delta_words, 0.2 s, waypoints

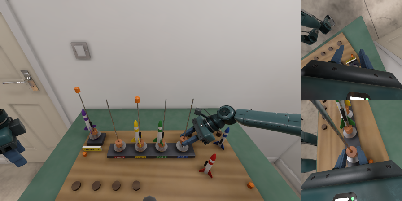R 154 467 355, -70 71 -1, -1 0 100, 31. L -396 347 206, -3 100 -3, -71 0 71, 47. Base. Head 0 35. Camera 575, 0 57 82, 100 0 0

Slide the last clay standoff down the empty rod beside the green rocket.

R down 20 tipaway 0 close 2 L right 0 B500500500 E498501
